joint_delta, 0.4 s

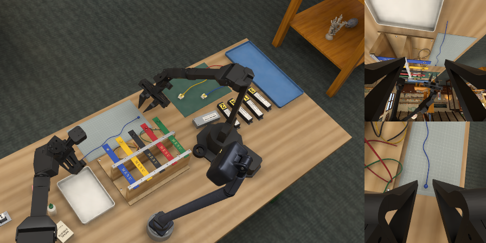R joints 9 0 125 40 48 70, 391 -318 884, 15 51 -85, 98 1 18, 25. L joints 43 12 88 32 62 -66, 352 70 990, -7 -57 -82, 99 -13 0, 66. Camera -257 546 2343, 27 -52 -81, -76 -63 15

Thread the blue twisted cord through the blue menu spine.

R487567485531498590500
